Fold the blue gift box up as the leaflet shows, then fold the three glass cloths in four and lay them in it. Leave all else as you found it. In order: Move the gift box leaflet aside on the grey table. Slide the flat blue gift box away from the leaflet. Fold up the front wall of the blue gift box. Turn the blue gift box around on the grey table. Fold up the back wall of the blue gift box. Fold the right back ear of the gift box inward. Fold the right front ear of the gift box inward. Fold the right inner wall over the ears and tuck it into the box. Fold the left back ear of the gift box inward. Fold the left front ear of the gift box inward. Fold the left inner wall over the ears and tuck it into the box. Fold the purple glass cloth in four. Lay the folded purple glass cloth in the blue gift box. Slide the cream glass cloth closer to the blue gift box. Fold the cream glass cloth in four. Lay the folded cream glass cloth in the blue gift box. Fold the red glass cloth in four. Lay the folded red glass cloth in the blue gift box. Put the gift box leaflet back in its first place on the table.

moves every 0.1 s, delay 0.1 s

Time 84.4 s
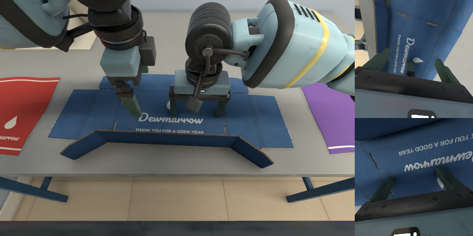C556 R509592314500600501400500504105e583545294 L476570316500600508503492600109e402527293 E500556

L502512533495501500500e515503506
L502513532495500500500
L501514533495500500500
L501514532496500500500
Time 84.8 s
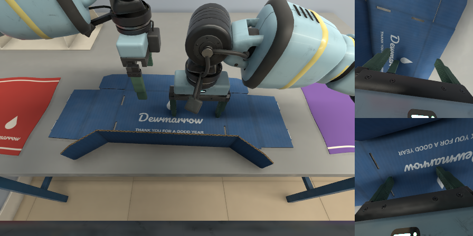C556 R509592314500600501400500504105e583545294 L477575331500600499504501600109e408530296 E500556

L501516530496500500500
L501522525497500500500
L501528518498500500500
L501525510
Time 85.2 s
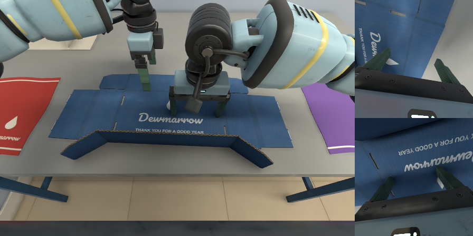C556 R509592314500600501400500504105e583545294 L477584342500600493504507600109e417535298 E500556

L501518504
L500510501
hold
hold
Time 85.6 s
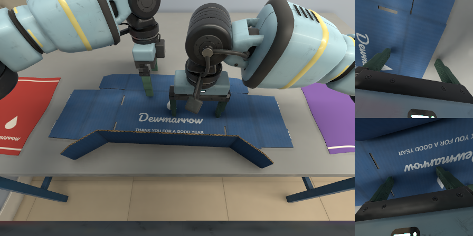C556 R509592314500600501400500504105e584545294 L478590344500600493504507600109e419539299 E500556

hold
L500500501
L500501501
L500502500
L500503500
L499503501
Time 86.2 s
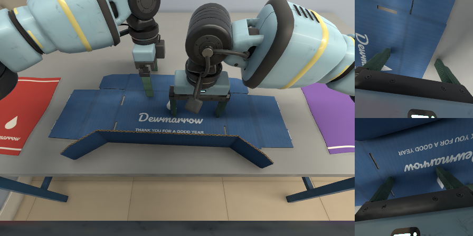C556 R509592314500600501400500504105e584545294 L478591344500600493504507600109e418539299 E500556

L499503501
L500503500
hold
L500502500500499500500
